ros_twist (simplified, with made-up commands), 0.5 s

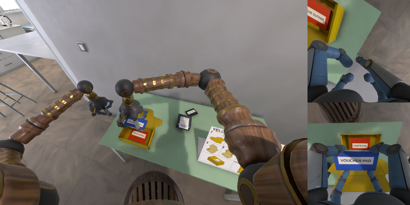R 470 103 278, 0 -1 -100, 92 40 0, 106, tips 0 -66 178, 62 -1 178, -3 59 179, -60 0 179. L 618 357 177, 1 -8 -100, -79 61 -6, 14, tips 0 -1 178, 34 0 132, 0 -34 132, -34 0 132. Base. Camera 115 -1 862, 66 -4 -75, -6 -100 0

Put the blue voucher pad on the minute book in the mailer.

right_twist: {linear: {x: -0.028, y: 0.031, z: -0.225}, angular: {x: 0.00, y: 0.00, z: 0.00}}
right_gripper: {position: 0.091}
right_thumb: {thumb_x: 0.000, thumb_y: 0.000, thumb_z: 0.000}
right_index: {index_x: 0.000, index_y: 0.000, index_z: 0.000}
right_middle: {middle_x: 0.000, middle_y: 0.000, middle_z: 0.000}
right_ring: {ring_x: 0.000, ring_y: 0.000, ring_z: 0.000}
left_twist: {linear: {x: 0.000, y: 0.000, z: 0.000}, angular: {x: 0.00, y: 0.00, z: 0.00}}
left_gripper: {position: 0.013}
left_thumb: {thumb_x: 0.000, thumb_y: 0.000, thumb_z: 0.000}
left_index: {index_x: 0.000, index_y: 0.000, index_z: 0.000}
left_middle: {middle_x: 0.000, middle_y: 0.000, middle_z: 0.000}
left_ring: {ring_x: 0.000, ring_y: 0.000, ring_z: 0.000}
cmd_vel: {linear: {x: 0.000, y: 0.000}, angular: {z: 0.000}}
